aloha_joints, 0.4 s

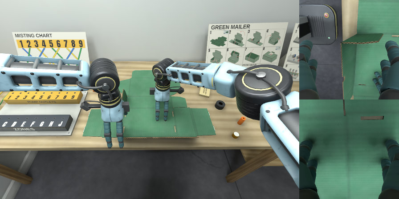R joints 90 5 -118 54 -73 68 45, 567 -53 14, 1 0 -100, -100 0 -1, 112, tips 19 -66 131, 19 66 131, -19 66 131, -19 -66 131. L joints 108 38 -112 115 -79 75 74, 396 111 116, -4 0 -100, 100 1 -4, 112, tips 19 66 131, 19 -66 131, -19 -66 131, -19 66 131. Torso joints 713. Base. Head 0 48. Camera 129 1 561, 66 0 -75, 0 -100 0
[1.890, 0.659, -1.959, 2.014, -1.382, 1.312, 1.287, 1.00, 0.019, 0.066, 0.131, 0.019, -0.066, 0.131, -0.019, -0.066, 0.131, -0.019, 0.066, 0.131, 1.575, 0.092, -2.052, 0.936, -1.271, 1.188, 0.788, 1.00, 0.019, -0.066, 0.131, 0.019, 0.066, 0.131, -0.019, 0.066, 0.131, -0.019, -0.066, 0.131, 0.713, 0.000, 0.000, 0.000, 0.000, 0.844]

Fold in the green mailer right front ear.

[1.759, 0.409, -1.951, 1.769, -1.378, 1.263, 1.295, 1.00, 0.019, 0.066, 0.131, 0.019, -0.066, 0.131, -0.019, -0.066, 0.131, -0.019, 0.066, 0.130, 1.565, 0.098, -2.069, 0.959, -1.297, 1.142, 0.814, 0.90, 0.019, -0.065, 0.131, 0.019, 0.060, 0.133, -0.019, 0.061, 0.133, -0.019, -0.063, 0.132, 0.712, 0.000, 0.000, 0.000, 0.001, 0.842]
